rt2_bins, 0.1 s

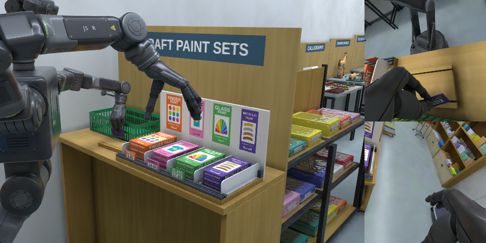R 382 -325 405, 0 0 -100, 100 0 0, 96, tips 15 -12 123, 21 106 124, 4 106 125, -13 107 122, -28 104 102. L 286 673 82, 10 23 -97, 39 89 25, 0, tips 15 -41 124, 16 -54 126, 6 -43 67, -10 -40 59, -21 -40 54. Base. Camera 221 -1138 613, 22 94 -26, 97 -22 2

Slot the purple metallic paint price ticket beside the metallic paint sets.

0 128 128 128 128 128 128 0 128 128 128 128 128 128 128 128 128 128 128 128 128 128 128 128 128 128 128 128 128 255 128 128 128 128 128 128 128 128 128 128 128 128 128 128 128 128 128 128
